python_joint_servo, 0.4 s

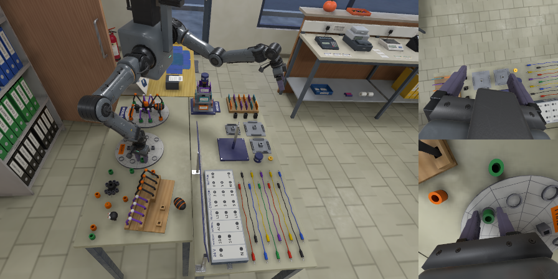R joints 8 94 -89 128 -10 -34 6, 74 -410 31, 0 0 -100, -100 0 0, 38. L joints 68 -8 -16 52 -3 -92 21, 775 92 431, 50 6 -87, 4 -100 -5, 94. Torso joints 518. Base. Camera 581 -1140 1133, -11 68 -73, 97 24 8
right.servo_j([0.136, 1.643, -1.557, 2.241, -0.180, -0.589, 0.104])
right.gripper.move(0.038)
left.servo_j([1.184, -0.143, -0.275, 0.913, -0.055, -1.607, 0.363])
left.gripper.move(0.094)
torso.move(0.518)
base.move(0.000, 0.000, 0.000)

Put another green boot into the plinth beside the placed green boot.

right.servo_j([0.138, 1.732, -1.545, 2.305, -0.196, -0.569, 0.108])
